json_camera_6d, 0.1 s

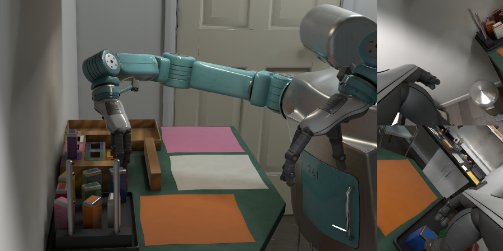R -161 77 1305, -4 95 32, 37 31 -87, 36, tips 15 21 124, 21 72 125, 4 73 125. L 216 76 957, -4 95 32, 88 -12 45, 96, tips 15 12 123, 21 -106 124, 4 -106 125. Base. Camera 1416, 4 -95 -32
{"right": {"position": [-0.161, 0.077, 1.305], "rotation": [0.929, -0.086, 0.361, 0.369, 0.315, -0.874], "gripper": 0.036, "thumb": [0.015, 0.021, 0.124], "index": [0.021, 0.072, 0.125], "middle": [0.004, 0.073, 0.125]}, "left": {"position": [0.216, 0.076, 0.957], "rotation": [-0.467, -0.302, 0.831, 0.883, -0.120, 0.453], "gripper": 0.096, "thumb": [0.015, 0.012, 0.123], "index": [0.021, -0.106, 0.124], "middle": [0.004, -0.106, 0.125]}, "base": [0.000, 0.000, 0.000]}

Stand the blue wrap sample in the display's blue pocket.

{"right": {"position": [-0.162, 0.080, 1.306], "rotation": [0.928, -0.084, 0.362, 0.369, 0.314, -0.874], "gripper": 0.037, "thumb": [0.015, 0.021, 0.124], "index": [0.021, 0.072, 0.125], "middle": [0.004, 0.072, 0.125]}, "left": {"position": [0.216, 0.076, 0.957], "rotation": [-0.467, -0.302, 0.831, 0.883, -0.120, 0.453], "gripper": 0.096, "thumb": [0.015, 0.012, 0.123], "index": [0.021, -0.106, 0.124], "middle": [0.004, -0.106, 0.125]}, "base": [0.000, 0.000, 0.000]}
